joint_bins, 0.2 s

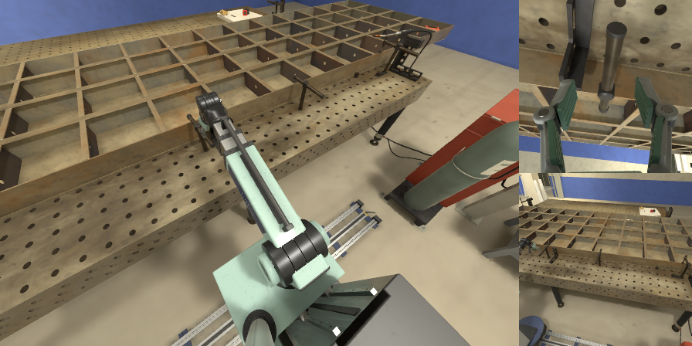R joints 2 105 37 37 0 -76 -14, 674 -25 277, 49 -2 -87, -18 98 -12, 60. Torso joints 663. Base. Camera 16 130 823, 49 -32 -81, -55 -84 0

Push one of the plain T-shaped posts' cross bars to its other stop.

125 117 133 133 127 139 138 159 128 128 128 128
